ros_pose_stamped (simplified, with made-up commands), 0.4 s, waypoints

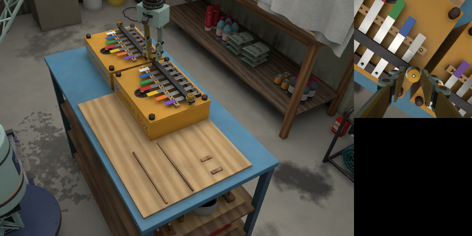R 853 26 182, 0 0 -100, -45 89 0, 39. Base. Camera 206 -1215 1072, 39 62 -68, 86 -51 3
pose: {position: {x: 0.8526, y: 0.0259, z: 0.1824}, orientation: {x: 0.231, y: -0.973, z: -0.002, w: 0.000}}
gripper: {position: 0.0394}
base: {forward: 0.0000, left: 0.0000, turn_left: 0.000}

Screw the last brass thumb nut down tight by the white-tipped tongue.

pose: {position: {x: 0.8533, y: 0.0266, z: 0.1866}, orientation: {x: 0.420, y: -0.907, z: -0.002, w: 0.001}}
gripper: {position: 0.0393}
base: {forward: 0.0000, left: 0.0002, turn_left: 0.000}
